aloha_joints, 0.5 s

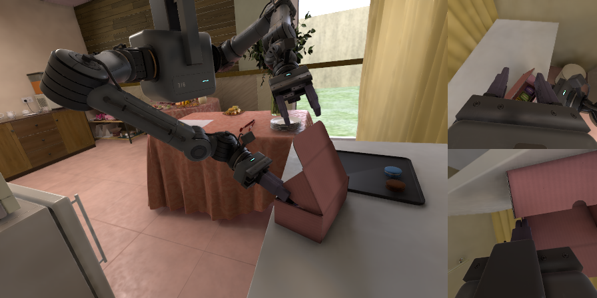R joints 86 46 -130 109 19 -59 -80, 611 -214 896, 92 -1 -40, 1 100 0, 1. L joints 116 6 -124 91 -16 -11 -67, 617 -149 1072, 56 -60 -57, -82 -50 -27, 55. Torso joints 386. Base. Camera 800 -592 1184, -65 66 -37, 74 67 -11
[2.022, 0.110, -2.161, 1.583, -0.287, -0.198, -1.172, 0.58, 1.503, 0.803, -2.262, 1.902, 0.333, -1.037, -1.391, 0.01, 0.386, 0.000, 0.000, 0.000]

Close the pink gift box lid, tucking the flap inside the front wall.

[1.950, -0.028, -2.219, 1.169, -0.190, 0.313, -1.456, 0.58, 1.501, 0.804, -2.259, 1.903, 0.328, -1.034, -1.387, 0.00, 0.386, 0.000, 0.000, 0.000]
